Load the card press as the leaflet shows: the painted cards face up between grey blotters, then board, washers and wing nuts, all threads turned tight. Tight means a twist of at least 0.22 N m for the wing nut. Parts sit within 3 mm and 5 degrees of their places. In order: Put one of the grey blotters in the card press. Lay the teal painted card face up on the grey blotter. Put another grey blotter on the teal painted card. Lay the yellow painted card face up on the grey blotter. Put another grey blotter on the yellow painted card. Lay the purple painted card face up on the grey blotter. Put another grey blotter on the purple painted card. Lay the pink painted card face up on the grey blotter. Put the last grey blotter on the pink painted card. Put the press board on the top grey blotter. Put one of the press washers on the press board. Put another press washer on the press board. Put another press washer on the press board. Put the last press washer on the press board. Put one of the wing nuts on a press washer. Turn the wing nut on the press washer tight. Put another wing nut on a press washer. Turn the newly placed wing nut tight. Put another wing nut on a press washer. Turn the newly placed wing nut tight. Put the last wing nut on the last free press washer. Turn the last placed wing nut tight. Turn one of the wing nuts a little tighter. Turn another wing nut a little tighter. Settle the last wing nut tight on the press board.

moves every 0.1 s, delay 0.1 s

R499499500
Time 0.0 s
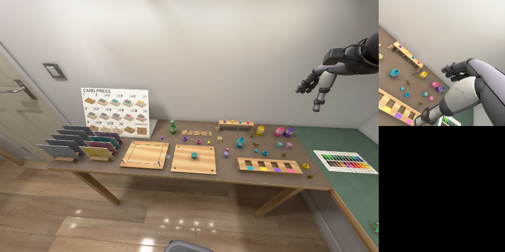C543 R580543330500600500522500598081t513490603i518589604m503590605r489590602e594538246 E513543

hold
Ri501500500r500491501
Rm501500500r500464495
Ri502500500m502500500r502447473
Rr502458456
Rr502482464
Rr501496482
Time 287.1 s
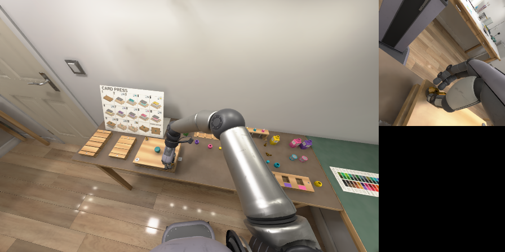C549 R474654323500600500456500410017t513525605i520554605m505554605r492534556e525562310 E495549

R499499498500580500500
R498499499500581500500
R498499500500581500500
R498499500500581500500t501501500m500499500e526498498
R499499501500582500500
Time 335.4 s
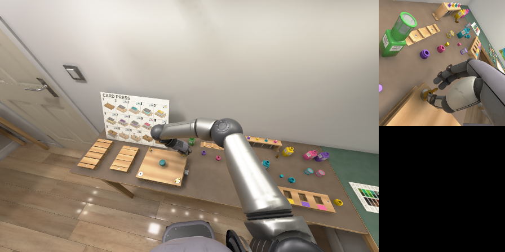C549 R489649338500600500600500502016t513526604i520554605m505555605r492534555e526573311 E495549

R498500498499422500500t501509498i499496499m500495499r500500498
R499502497499431500500t500501500i500499500m500499500r500500501
R499505496500443500500t500496501i500501500m500501501r500500501
R499509496500464500500
R499512498500485500500
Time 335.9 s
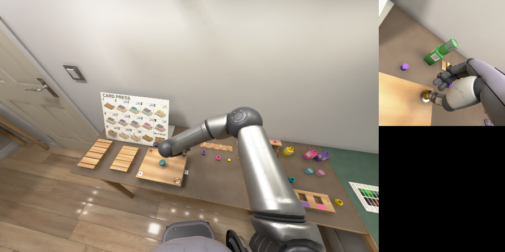C549 R489650338500600500558500582013t513527604i520553605m505553605r492534555e534562311 E495549

R499511499500509500500
R500508500500528500500
R500504500500548500500
R501501500500563500500
R500500499500572500500
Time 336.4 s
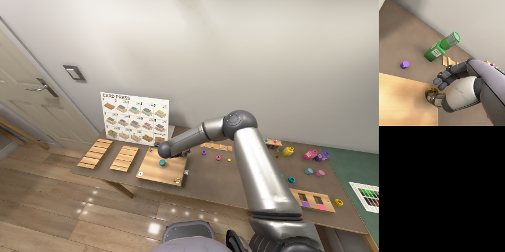C549 R489653338500600500575500567016t513525604i520553605m505553605r492534555e533565311 E495549

R501500499500576499500
R501500498500577499500
R501499498500578499500
R501499498500578500500
R501500498500578500500
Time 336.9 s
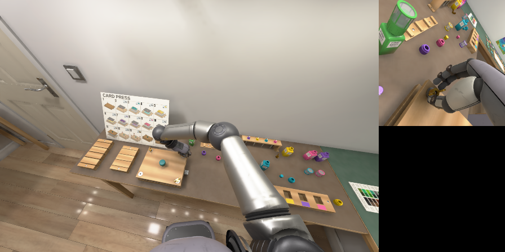C549 R490653338500600500596500471017t511524604i520554605m505555606r492534555e524576310 E495549

R501500498500578500500t502501500
R501500497500578499500m500498499
R500500497500578499500t502502500
R500500498500578499500
R500500498500578500500
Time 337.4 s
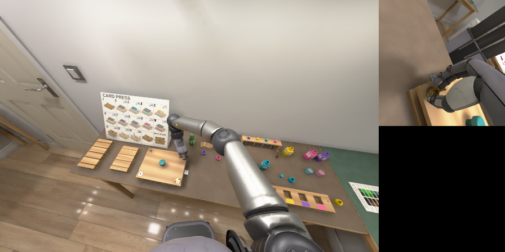C549 R490654337500600500523500403017t513525605i520554605m505554605r492534555e527584310 E495549

R499499498500578500500m500498500
R499499498500577500500e571500492
R498498498500574500500
R498498498500563501500
R498498498500550501500m500497499
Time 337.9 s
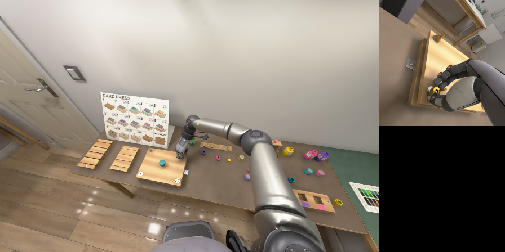C549 R489654337501600500430501429016t513526604i520554605m506555606r492534555e551585309 E495549

R499499498500532501500t501500500
hold
R499499499m499497499
hold
hold
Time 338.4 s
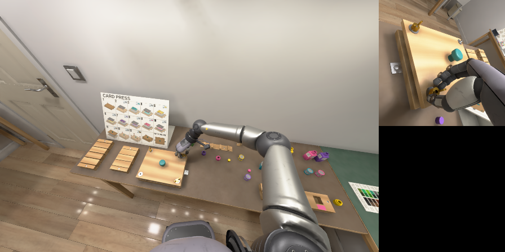C549 R489654337500600500409500459016t513525605i520554605m505554606r492534555e562583306 E495549

R499499499500500500500
R500499499500499500500t501499500i500502501m500499499
R500497499500490500500t501498500m500500499
R500494500500478500500i500502500
R500490500500461500500
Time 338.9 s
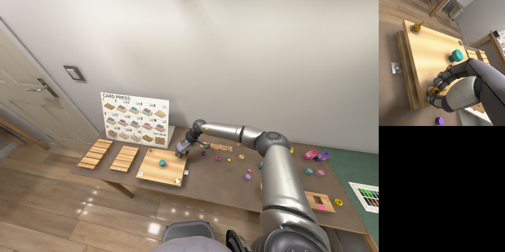C549 R489654337500600500411500455019t513524605i520555606m505554605r492534555e562583306 E495549

R500488501500445500500t499500500m500501500
R499488501500432500500t499500500
R499490501500424500500
R499493500499420500500
R499495500499419499500
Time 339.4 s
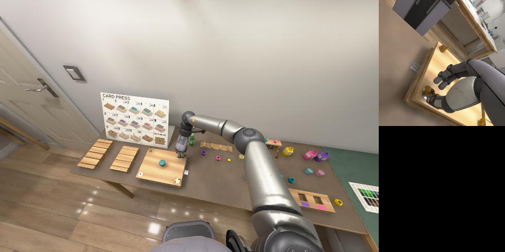C549 R490650337500600501469501405020t513523605i520556605m505555605r492534555e546584310 E495549

R499497500499418499500
R499497501500418499500
R498498501500417499500
R498498501500418499500e484474499
R498499500500418499500
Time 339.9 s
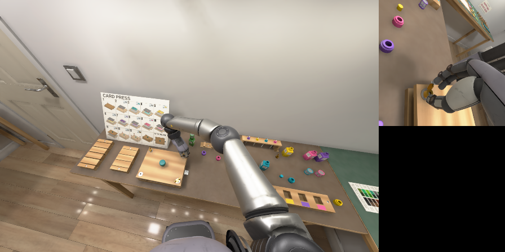C549 R490650338500600500570501429020t513523605i520556605m505555605r492534555e526581310 E495549

R499499500499418499500
R499500499499418499500
R499499499499418499500
R499499498499418500500
R498499497499418500500
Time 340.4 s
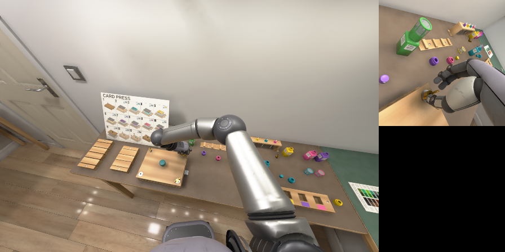C549 R489650338500600500595500530020t513523605i520556605m505555605r492534555e527569311 E495549

R498500496499418500500
R498500496500418500500
R499499496500418500500
R499499495500418500500e548477490
R499499495499418500500e546483489
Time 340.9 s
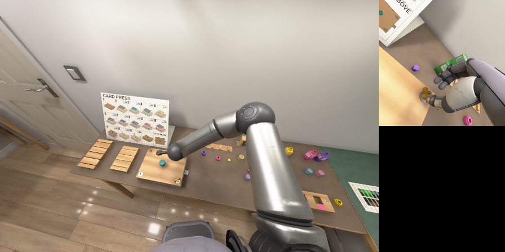C549 R489650338500600500517500599020t513523605i520556605m505555605r492534555e540557310 E495549

R500499495500418500500
R500499496500417500500
R501499497500417500500
R501499498500417500500
R502499498500418500500t500502500i500498500m500499500
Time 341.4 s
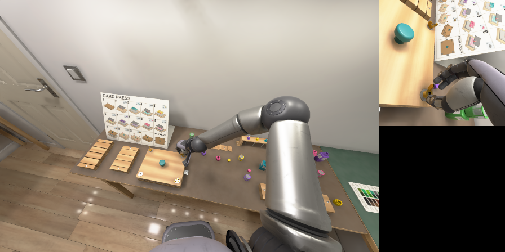C549 R488650337500600500419500559020t513523605i520556605m505555605r492534555e552550306 E495549

R502499498499418500500t500505499e476511508
R503499498499418500500t500502500i500498500
R503499498499418499500t500505499i500498500m500498500
R503499498499420499500t500499500i500499500m500499500e456531512
R502501498499429499500
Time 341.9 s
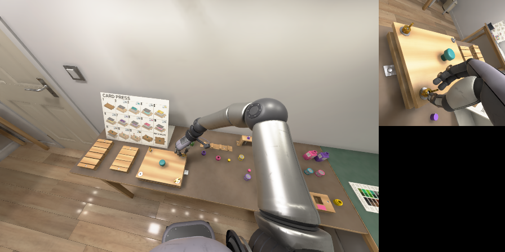C549 R489649337500600501411500455013t513527604i520553605m505553605r492534555e544553308 E495549

R501503499498442499500
R500503499499462500500
R500502499499479500500
hold
hold
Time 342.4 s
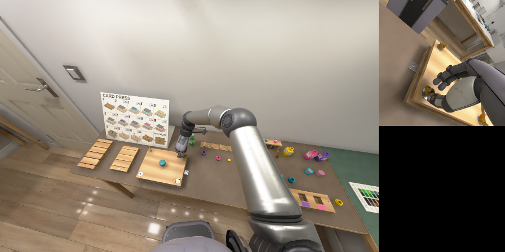C549 R490651337500600500455500411015t513525604i520553605m505553605r492534555e531563311 E495549

hold
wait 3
R500504499500502500500
R499509499500506500500
R499510498500517500500
R499507498500531500500
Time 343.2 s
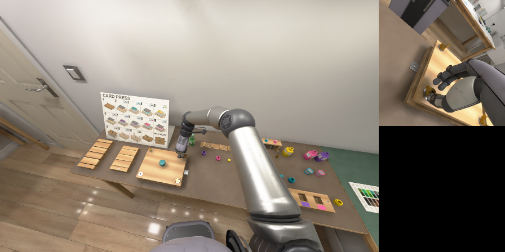C549 R490652337500600500454500411015t513525604i520553605m505553605r492534555e531564311 E495549

R499503498501549500500
R499501498501565500500
R498500498500575500500
R498499498500580500500
R498499500500581500500
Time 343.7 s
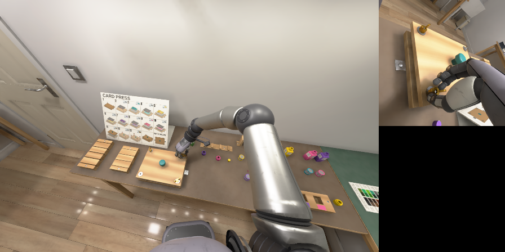C549 R489654336500600500411500455016t513525604i520553605m505554605r492534555e542558310 E495549

R499499501500581500500
R499499501500581500500e526503495
R500499501500581499500
R500499500500581499500t501502500
R501500500500581498500t502503500m500500501e490523508
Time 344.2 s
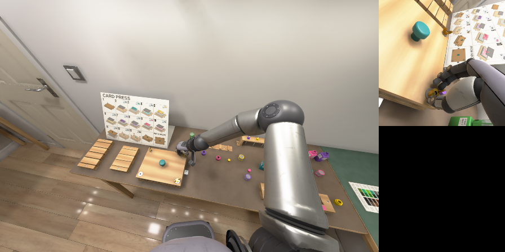C549 R488654337499600499419500558018t512523605i520553605m505554605r492534555e553554307 E495549

R501499501501582499500
R500499501501582499500m500499500
R500499501502581498500t502502500m500498499
R500500501501581498500e454528507
R500499500501581498500
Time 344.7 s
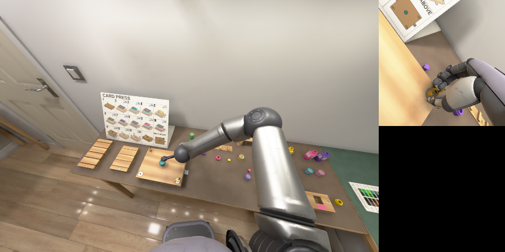C549 R488654338499600499514501599017t512524605i520553605m506555606r492534555e545563311 E495549

R501499500501581499500t502503499m499498499
R501499500501581499500
R500500499501581499500
R501500499500582499500t502504499
R501500499500582500500e477525495
